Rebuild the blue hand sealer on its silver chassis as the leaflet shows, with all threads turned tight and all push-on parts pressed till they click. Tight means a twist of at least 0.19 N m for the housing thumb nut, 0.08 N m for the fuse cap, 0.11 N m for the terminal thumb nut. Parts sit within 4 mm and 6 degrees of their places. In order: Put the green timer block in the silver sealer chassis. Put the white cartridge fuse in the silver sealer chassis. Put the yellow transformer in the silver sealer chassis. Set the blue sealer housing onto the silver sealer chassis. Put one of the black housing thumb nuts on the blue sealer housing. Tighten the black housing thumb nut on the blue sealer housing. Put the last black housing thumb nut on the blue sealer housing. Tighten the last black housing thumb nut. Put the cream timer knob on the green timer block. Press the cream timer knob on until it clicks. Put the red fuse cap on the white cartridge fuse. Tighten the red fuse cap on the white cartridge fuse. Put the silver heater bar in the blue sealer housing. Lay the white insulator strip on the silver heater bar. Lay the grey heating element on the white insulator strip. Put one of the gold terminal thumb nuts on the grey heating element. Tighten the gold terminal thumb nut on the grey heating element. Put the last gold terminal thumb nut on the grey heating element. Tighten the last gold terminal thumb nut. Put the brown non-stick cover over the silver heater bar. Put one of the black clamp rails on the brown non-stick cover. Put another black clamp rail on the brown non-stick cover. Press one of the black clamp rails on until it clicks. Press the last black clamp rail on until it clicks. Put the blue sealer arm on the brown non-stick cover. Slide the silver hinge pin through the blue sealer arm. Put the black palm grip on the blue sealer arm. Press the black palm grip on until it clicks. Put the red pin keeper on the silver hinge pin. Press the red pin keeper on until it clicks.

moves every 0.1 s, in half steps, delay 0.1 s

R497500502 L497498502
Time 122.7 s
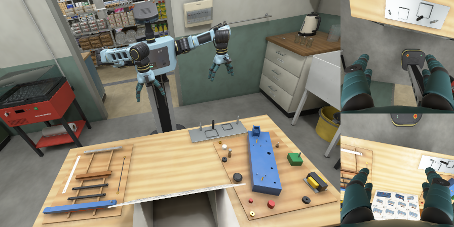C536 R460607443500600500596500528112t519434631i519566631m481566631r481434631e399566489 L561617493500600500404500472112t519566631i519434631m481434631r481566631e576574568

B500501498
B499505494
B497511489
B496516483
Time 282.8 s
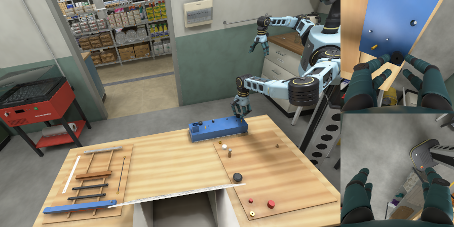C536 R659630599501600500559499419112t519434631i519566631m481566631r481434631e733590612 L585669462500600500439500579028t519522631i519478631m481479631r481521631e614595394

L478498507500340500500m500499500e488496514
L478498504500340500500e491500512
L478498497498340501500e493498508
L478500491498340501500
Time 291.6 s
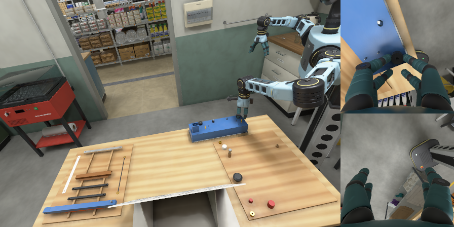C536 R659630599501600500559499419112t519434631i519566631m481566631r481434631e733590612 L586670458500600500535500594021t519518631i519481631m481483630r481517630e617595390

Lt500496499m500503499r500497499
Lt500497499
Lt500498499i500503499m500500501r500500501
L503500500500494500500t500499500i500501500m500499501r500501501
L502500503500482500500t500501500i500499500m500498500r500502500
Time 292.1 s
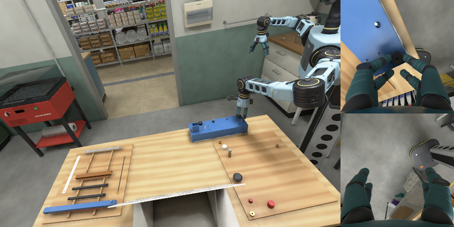C536 R659630599501600500559499419112t519434631i519566631m481566631r481434631e733590612 L586670457500600500539500592020t519518631i519482631m481486630r481514630e617595390

L504500509500442500500t500503500i500497500m500496500r500504500e490496510
L504500515500400500500t500504500i500496500m500495500r500505500e488494511
L501498522500364500500e485494516
L497498522500348500500m500497500r500503500
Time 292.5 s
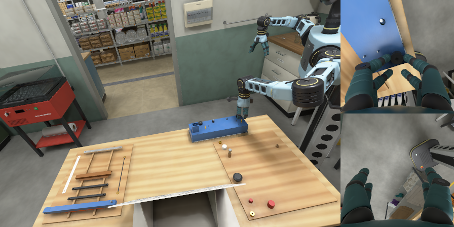C536 R659630599500600500559499419112t519434631i519566631m481566631r481434631e733590612 L586670459500600500517500599026t519521631i519479631m481482630r481518630e617595391

L494498522500342500500m500498501r500503501
L489500518500340500500m500498501
L485498516500340500500
L482500513500340500500m500499500r500501500e484502519
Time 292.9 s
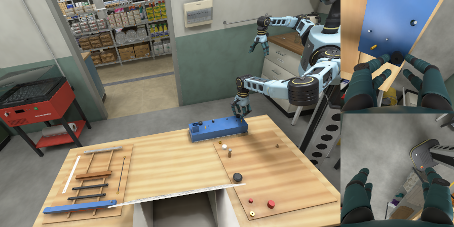C536 R659630599500600500559499419112t519434631i519566631m481566631r481434631e733590612 L585670462500600500439500579029t519522631i519477631m481479631r481521631e614595394

L479498508500340500500m500499500r500501500e486498518
L478500504500340500500e490496513
L476498498500340500500
L477498492500342500500
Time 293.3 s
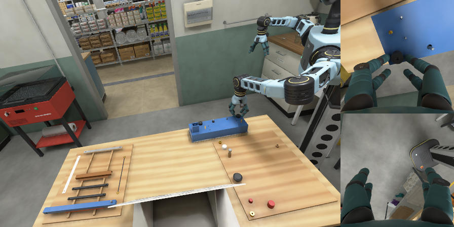C536 R659631599501600500559499419112t519434631i519566631m481566631r481434631e733590612 L582670464500600500400500505029t519522631i519477631m481478631r481522631e612595396

L479498486500340500500
L482500483498340501500
L486500478498340501500
L490500477498348501500e507498490
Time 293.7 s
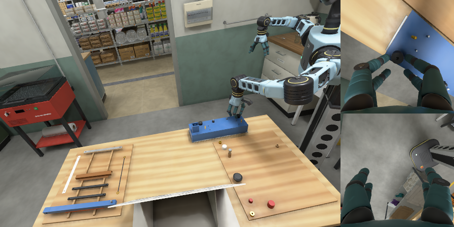C536 R659630599500600500559499419112t519434631i519566631m481566631r481434631e733590612 L578670462500600500431500428029t519522631i519477631m481478631r481522631e612596396

L496498481500388500500
hold
hold
L502500499
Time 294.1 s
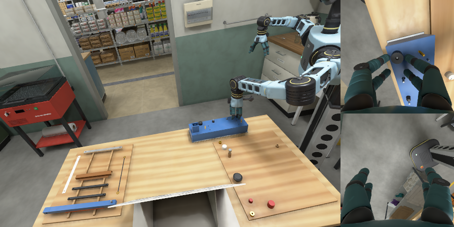C536 R659630599500600500559499419112t519434631i519566631m481566631r481434631e733590612 L577670459500600499491500400029t519522631i519477631m481478631r481522631e613596395

hold
hold
L502498499501500502500t500496500i500505500m500504500r500496500
L501498502501508502500t500496499i500506499m500506499r500495499
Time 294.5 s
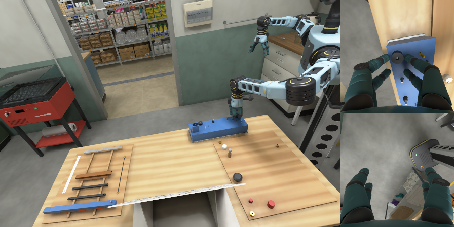C536 R659630599501600500559499419112t519434631i519566631m481566631r481434631e733590612 L577670459500600500494500400029t519522631i519477631m481478631r481522631e613596395

L503498508501548502500t500496500i500504500m500504500r500496500
L506498515501596502500t500496499i500506498m500506498r500495498
L512500519500634500500t500493498i500511496m500510497r500490497
L514500519500654500500t500490497i500516494m500514495r500486495
